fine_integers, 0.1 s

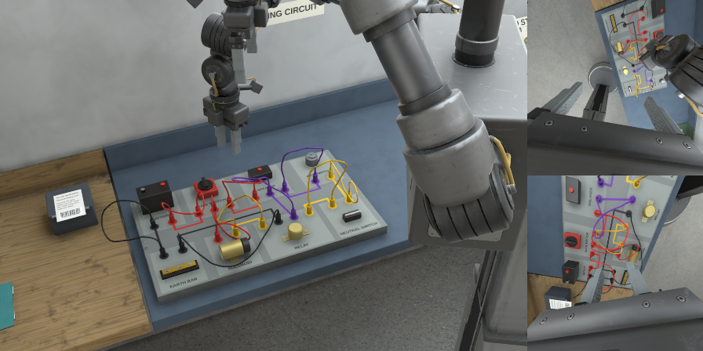R 539 -198 295, 2 4 -100, -83 56 1, 40. L 450 -76 590, 0 0 -100, 1 -100 0, 110. Base. Camera 220 926 1135, 16 -76 -63, -98 -16 -5
53862,-19806,29496,-14525,27457,498,4047,45039,-7646,58974,-31390,-95,55,11000,0,0,0

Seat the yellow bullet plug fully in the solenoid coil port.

53298,-26027,30377,-11585,28418,1983,4047,45024,-7921,58958,-31363,-93,47,11000,-1,0,-2
